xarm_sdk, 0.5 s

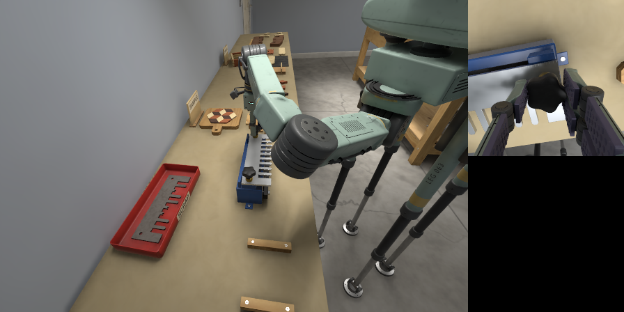R 498 -260 135, 0 0 -100, -66 -75 0, 36. Base. Camera 776 344 565, -22 -73 -65, -93 36 -8
arm.set_servo_cartesian([498.4, -259.5, 134.7, 179.9, -0.1, -41.3])
arm.set_gripper_position(256)
base.move(0.0, 0.0, 0.0)

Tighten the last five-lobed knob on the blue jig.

arm.set_servo_cartesian([498.1, -258.3, 134.6, 180.0, -0.1, -104.5])
arm.set_gripper_position(2)
